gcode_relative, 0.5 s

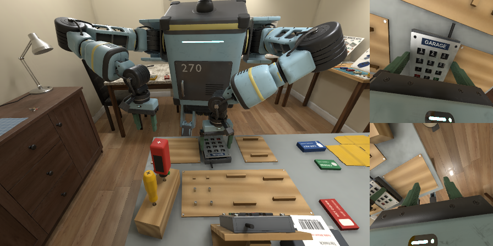R 368 -201 134, 0 1 -100, -7 -100 -1, 60. L 338 83 41, 0 0 -100, 23 -97 0, 104. Base. Camera 901 62 510, -83 -16 -53, -17 98 -3

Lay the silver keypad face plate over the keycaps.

T2 G91 G1 X0.2 Y0.2 Z-5.8 A0.0 B0.0 C0.0 S98.0
